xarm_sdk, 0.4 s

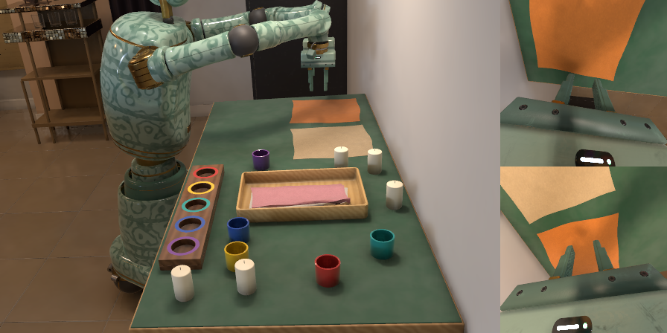R 643 -70 921, -1 0 -100, -100 4 1, 36. L 651 106 922, 0 0 -100, -100 6 -1, 36. Base. Camera 621 -1774 1467, -12 89 -44, 99 10 -8
right.set_servo_cartesian([643.3, -70.5, 921.1, 179.4, -0.3, -92.5])
right.set_gripper_position(278)
left.set_servo_cartesian([650.9, 105.8, 921.9, -179.7, 0.0, -93.5])
left.set_gripper_position(275)
base.move(0.0, 0.0, 0.0)

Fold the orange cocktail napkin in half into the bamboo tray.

right.set_servo_cartesian([649.0, -67.5, 899.1, 179.4, -0.2, -92.0])
left.set_servo_cartesian([654.9, 107.1, 900.2, -179.7, 0.0, -93.0])
base.move(0.0, 0.1, 0.0)
